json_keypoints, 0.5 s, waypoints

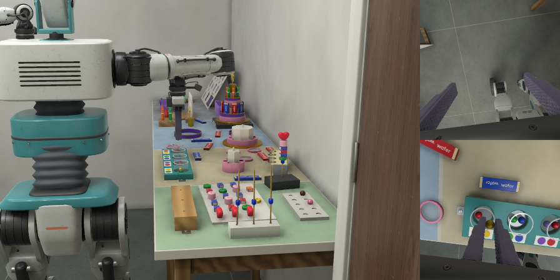R 444 -381 89, 0 0 -100, -100 1 0, 17. L 406 172 312, 0 0 -100, 0 -100 0, 128. Base. Camera -1486 -282 556, 96 -11 -24, -12 -99 0
{"right": {"points": [444.7, -381.1, 209.0, 462.5, -381.6, 88.9, 425.7, -381.3, 89.1]}, "left": {"points": [405.8, 171.9, 431.7, 406.1, 97.8, 311.8, 405.7, 245.8, 311.7]}, "base": [0.0, 0.0, 0.000]}

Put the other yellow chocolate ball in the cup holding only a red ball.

{"right": {"points": [450.1, -378.7, 186.6, 466.3, -378.9, 66.5, 432.5, -379.0, 66.7]}, "left": {"points": [406.0, 171.9, 431.6, 406.2, 97.8, 311.7, 405.9, 245.8, 311.6]}, "base": [0.1, 0.0, 0.000]}
